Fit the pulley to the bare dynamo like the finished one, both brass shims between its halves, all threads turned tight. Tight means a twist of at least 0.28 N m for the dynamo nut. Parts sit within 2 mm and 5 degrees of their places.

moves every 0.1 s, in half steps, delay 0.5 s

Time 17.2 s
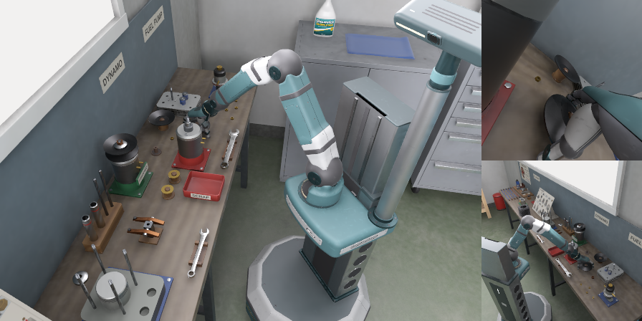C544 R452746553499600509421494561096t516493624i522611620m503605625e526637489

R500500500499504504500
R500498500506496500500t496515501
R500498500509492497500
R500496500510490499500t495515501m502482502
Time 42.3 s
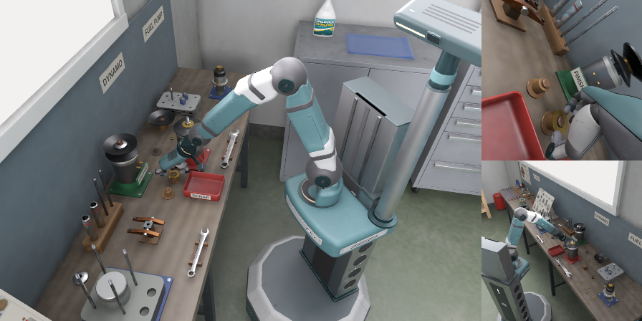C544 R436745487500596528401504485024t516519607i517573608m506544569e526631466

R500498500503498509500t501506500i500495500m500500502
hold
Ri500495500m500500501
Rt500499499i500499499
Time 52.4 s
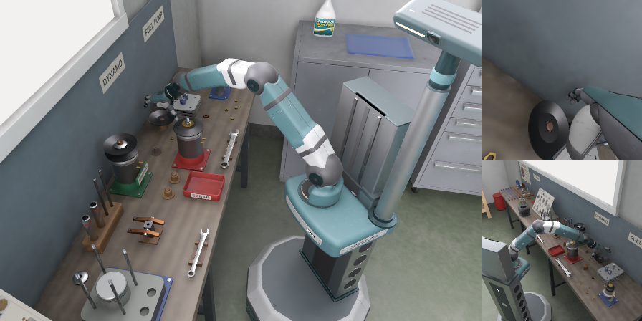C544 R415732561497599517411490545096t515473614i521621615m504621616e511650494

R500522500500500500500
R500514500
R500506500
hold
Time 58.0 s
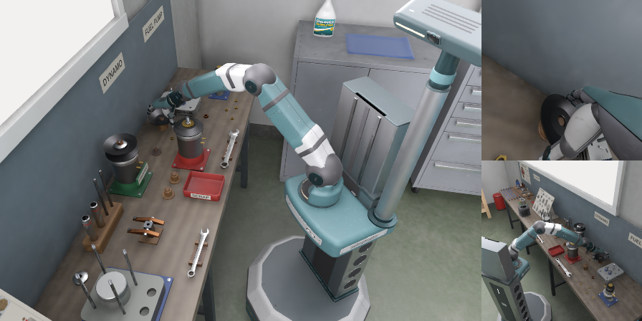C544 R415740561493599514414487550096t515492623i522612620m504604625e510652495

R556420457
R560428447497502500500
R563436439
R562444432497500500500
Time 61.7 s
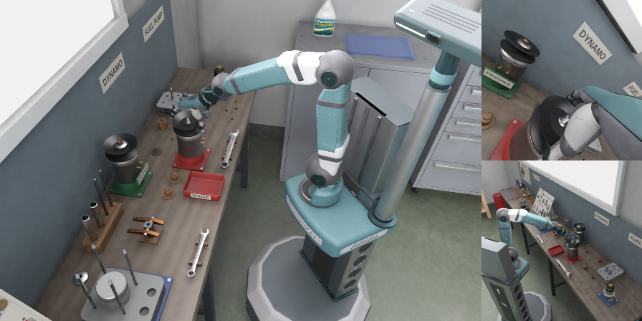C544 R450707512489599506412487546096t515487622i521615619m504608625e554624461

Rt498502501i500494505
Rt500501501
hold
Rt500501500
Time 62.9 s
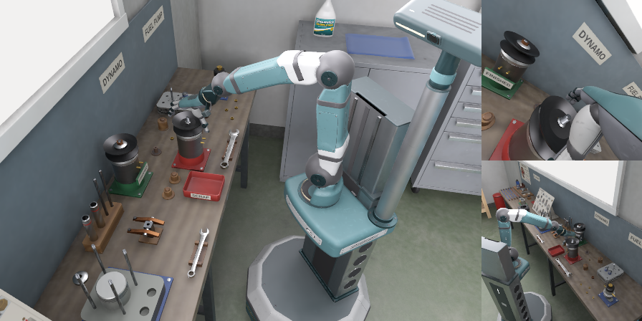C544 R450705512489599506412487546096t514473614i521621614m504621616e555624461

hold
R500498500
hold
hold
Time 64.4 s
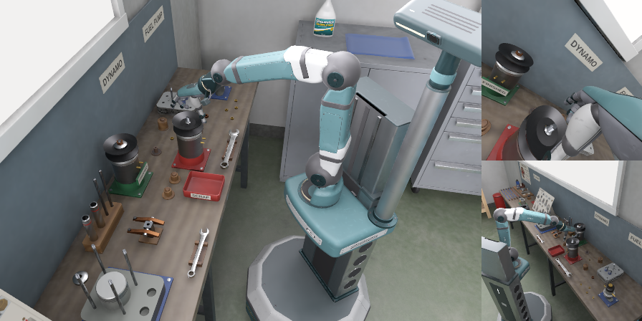C544 R450696512489599506412487546077t515485622i516607623m505548586e558624459

R482480498503496503500
R461488488504492504500
R450494465507486507500t501513502i500489502
R455498433508478511500
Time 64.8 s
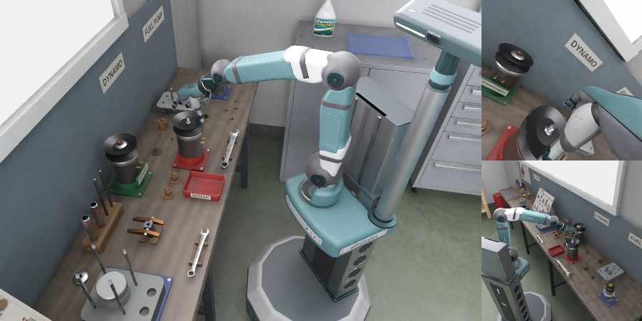C544 R450696512489599506412487546072t515488623i515605624m506544575e558624459

R466500407510476516500t501513501i500487499
R471502398508474517500t500508500i500490493
R471506395508474517500i500489487
R468508395507474519500i501490484
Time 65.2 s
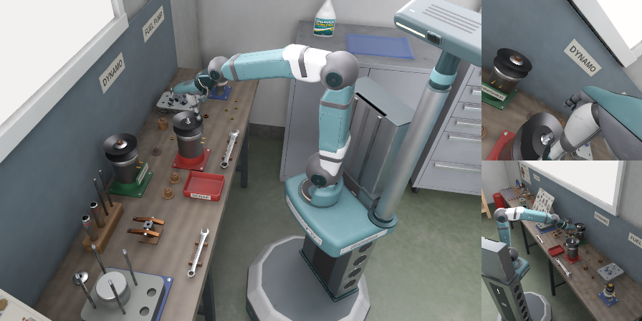C544 R442692509485599508410483540068t515490623i515602625m507544575e555624461

R464508396507474519500t500499497i500496492
R457510400505474517500t500504493i500498494
R452514402504476516500t501510486i500499498
R452516402503478511500t501511489i500498499
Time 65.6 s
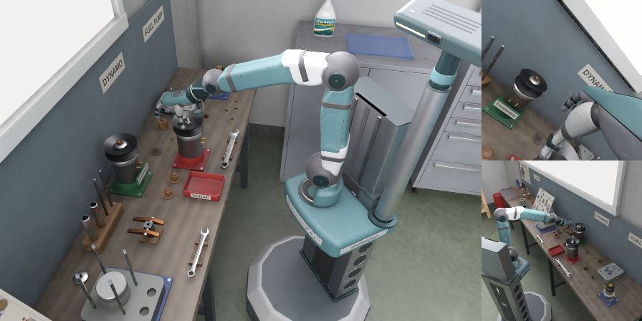C544 R436692492474596511407472523046t515504627i515586621m507544575e558624459

R451516403503478509500t500509500i501493498m500500498
R451516403503478509500t499498501i500500499m500499500
R450518401503480506500t499500494
R449520404501480501500t499502496i500498500m500500499
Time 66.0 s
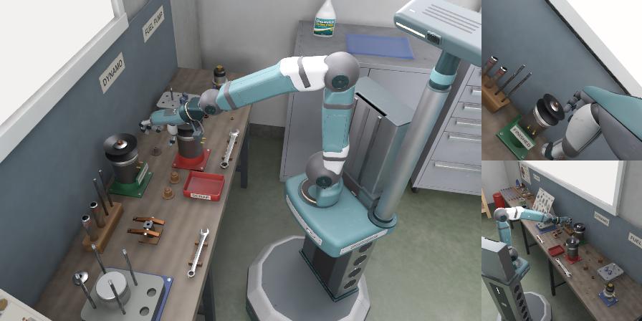C544 R427694471460591510409459504039t516507621i516579608m507544575e554624459

R449524404503480497500t500499496i500502501m499500500
R449526404504480496500t500499500i500499500
R451526406506482492500t500499496i499503500m500500501
R451530406506482489500
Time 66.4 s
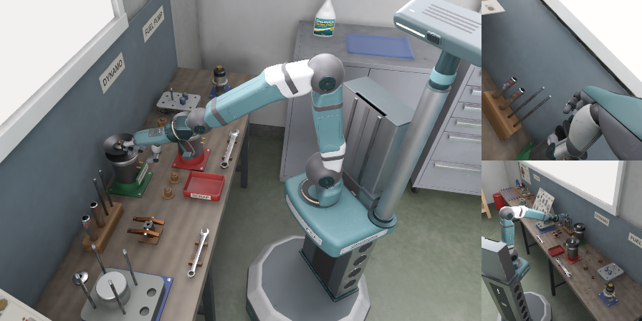C544 R416697451453588506412454488029t516515616i516576607m507543574e543625457

R451534406507482487500t500500497
R451538409510482485500
R451542411512482483500
R454546414512482483500
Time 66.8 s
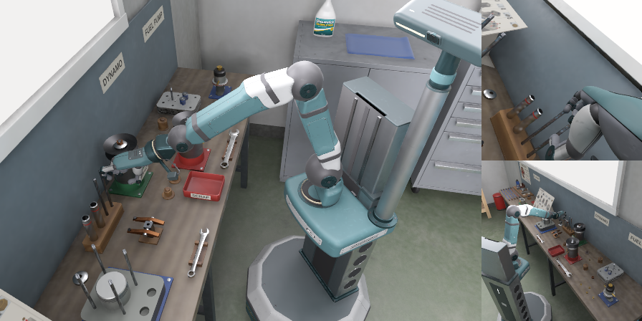C544 R405703431455589502414457474029t516515610i516576607m506543574e529630453

R458552419513482485500
R462556426513484485500
R466562436513484485500
R471570444514484486500
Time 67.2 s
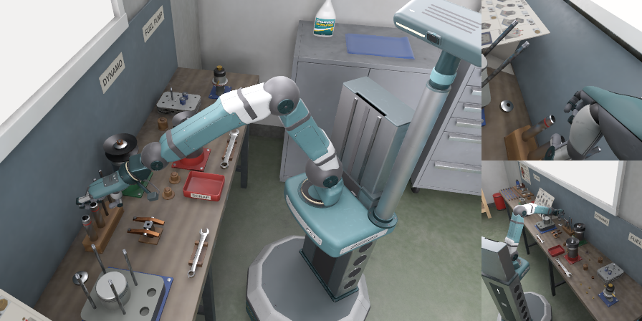C544 R394710412465594504414469460030t516515607i516578607m506543574e513639445

R477572459513486488500
R485568470510490490500
R490556481507492493500
R496544490506494497500
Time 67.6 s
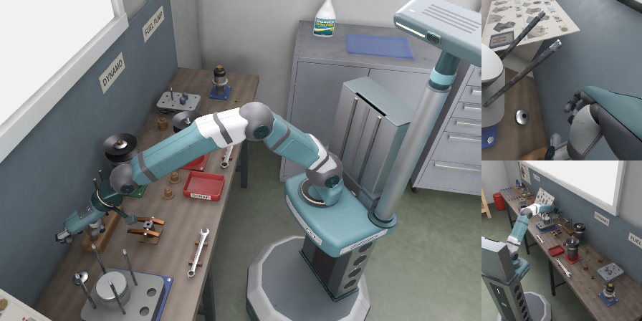C544 R385722396476597510417485447030t516515607i516578607m506543574e499655436

R499528496503496500500
R500510500
R501502501500500500500
hold
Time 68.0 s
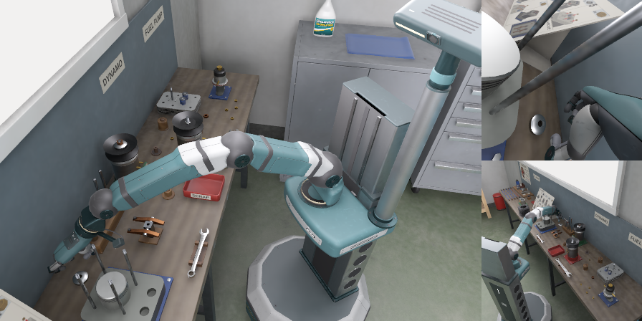C544 R381737388484597517421498439030t516515607i516578607m506543574e490670430

hold
R500512500
R500526500
R500534500
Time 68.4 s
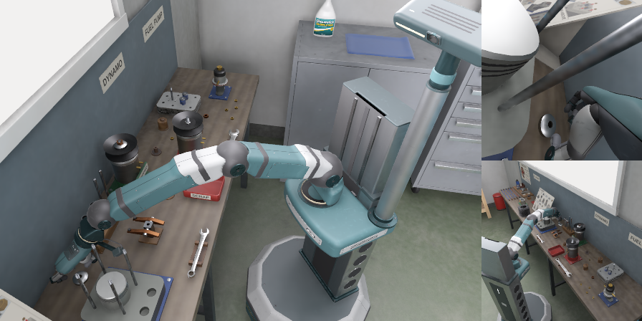C544 R381742387484597519423500437030t516515607i516578607m506543574e489672430

R500532500
R500524500
R499518501
R500510500
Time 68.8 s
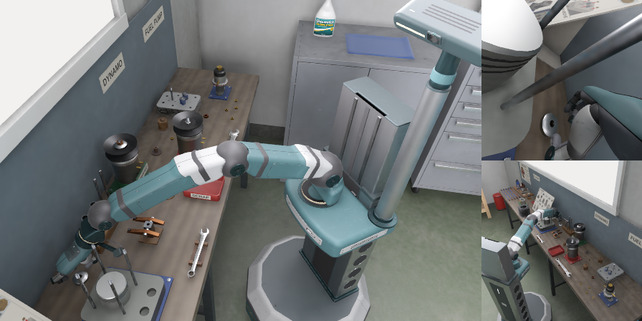C544 R381745387485597519423500437030t516515607i516578607m506543574e489673430

hold
Rt501504500i501495501
hold
Rt501505499
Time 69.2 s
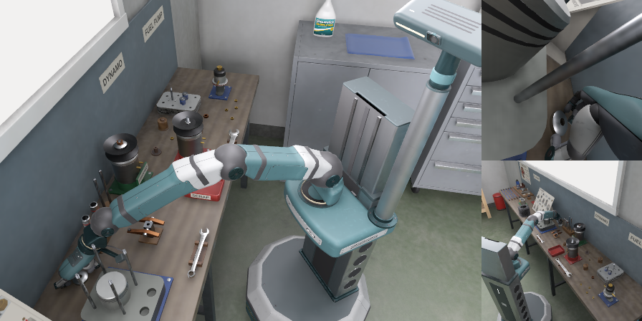C544 R381751387485597519423500437030t516515607i516578607m506543574e488675429

Rt501504499i501495500
Ri500495500
Rt500499500i500498500
Rt499503500i500496499m500500498
Rt500506499i501494498m500500497
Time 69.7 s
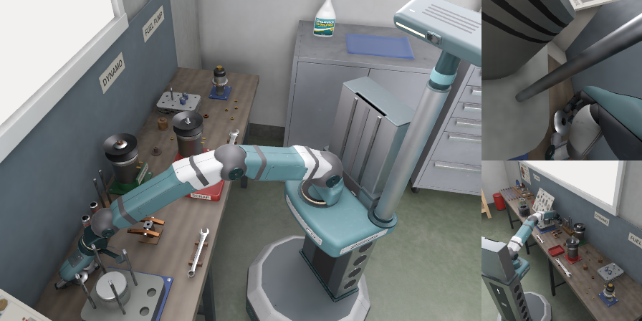C544 R380751387484597519423500437025t516519607i517575607m506543574e488675429

Rt500507498i501493498m500500497
Rt501509498i501492498m500500497
Rt501508498m500500497
Rm500500497
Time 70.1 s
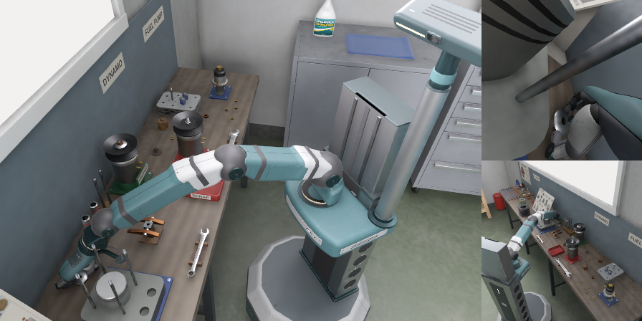C544 R381751387484597519423500437023t516520607i517573607m506544574e488675429

Rm500500497
Rm500500497
R499492501
R500482503m500500497
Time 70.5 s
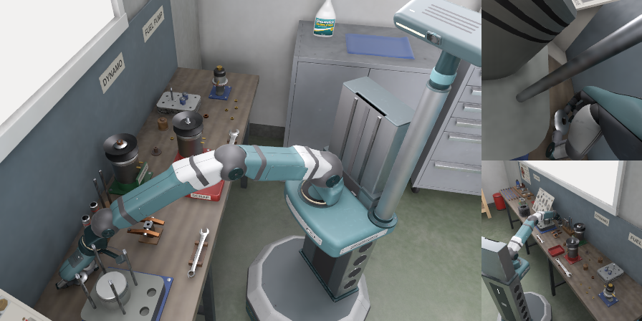C544 R381751387484597519423500437022t516521606i517572607m506544570e488675429

R501466501t500507498i501493498m500500497
R504456504499502499500t500504499i500496500
R507446510m500501499
R512440516499502499500i501495499
R521434527499504499500t500505498i501494498
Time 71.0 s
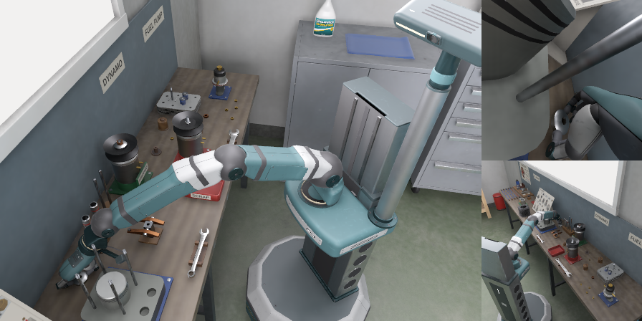C544 R381750387485597519423500437022t517521607i517572607m506544566e488674430

R529430539499506499500t500506498i501493497m500501499
R537430550499508499500t500507498i501492497
R546432559499508499500t501508498
R550438569499510499500
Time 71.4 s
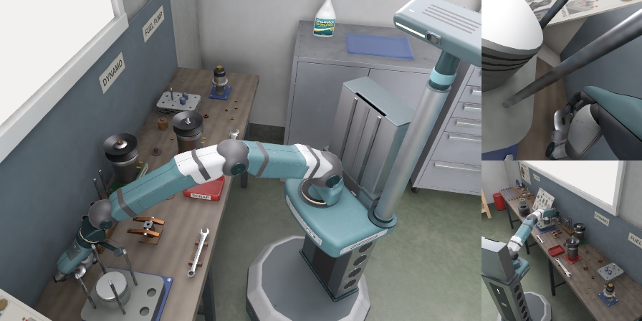C544 R382740389485597519422500438022t516521607i516573608m506544563e491668431

R550446574499512499500
R549452577500512497500
R551456582500512497500
R551460584499514499500
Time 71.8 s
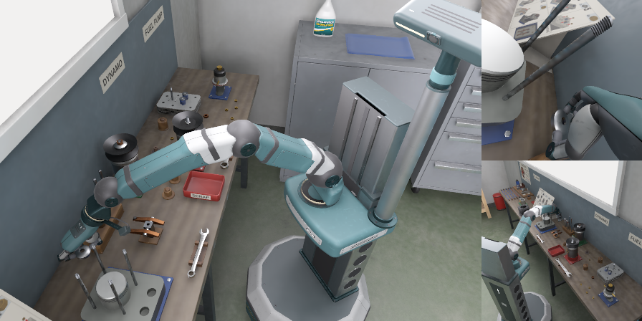C544 R389725398487597518419500442023t516521607i517572607m506545562e500652437

R552464586499516499500
R549468589499516496500
R548472590500516497500
R549474591499518499500
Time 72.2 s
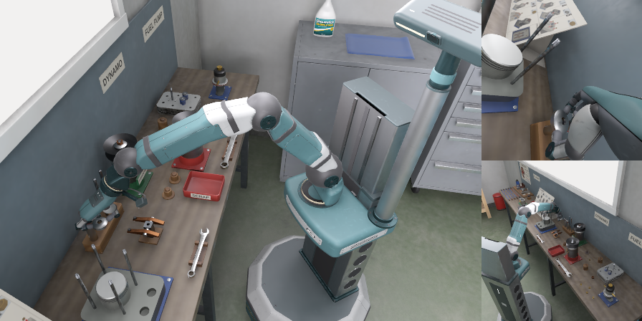C544 R400714413489598518414500449023t517521607i517572607m506545562e513639446

R549476594499520499500
R548478596499520499500
R545480596500520497500
R543482597499522499500
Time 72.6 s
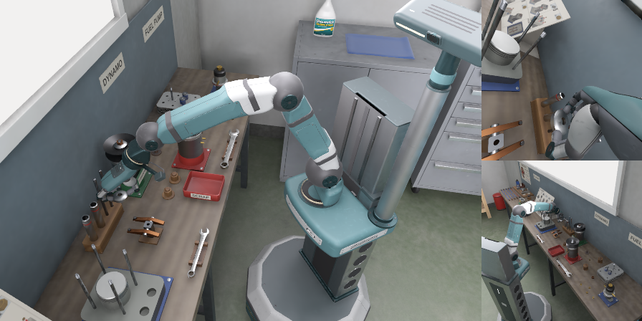C544 R412706432492598518409500459023t517521607i517572607m506545562e527631453

R542484598499524499500
R535486602499524499500
R525488607499524499500
R521490608499524499500
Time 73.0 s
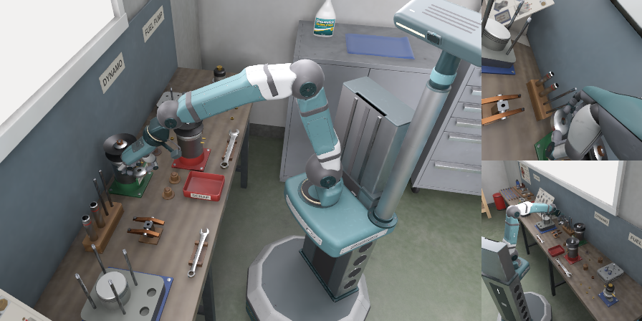C544 R423701451494598517404499473023t517521607i517572607m506545562e539626458

R521492611499526499500
R523494611500526500500
R526496608500526500500
R532498605500526500500
